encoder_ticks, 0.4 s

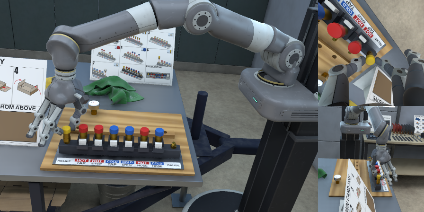R joints -11 65 -9 46 -11 79 -59, 812 112 114, 4 5 -100, 77 63 6, 21, tips 0 -26 175, 30 99 174, 0 19 178, -30 104 173. Torso joints 837. Camera 699 988 707, -18 -85 -49, -98 15 10
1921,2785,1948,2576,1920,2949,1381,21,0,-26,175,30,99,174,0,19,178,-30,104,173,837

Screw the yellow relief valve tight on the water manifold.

1930,2792,1951,2547,1916,2991,1366,28,0,-28,175,30,104,172,0,22,178,-30,107,171,837
